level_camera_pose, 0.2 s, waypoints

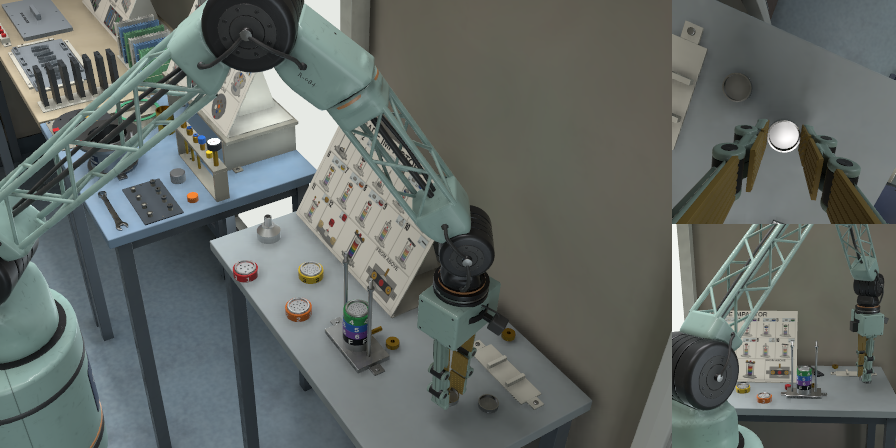R 204 1127 983, 1 100 0, -70 1 -71, 37. Camera 2047, 0 61 79, 100 0 0
R551782496501600500430501429037

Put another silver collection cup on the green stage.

R547776507500600500430500429032
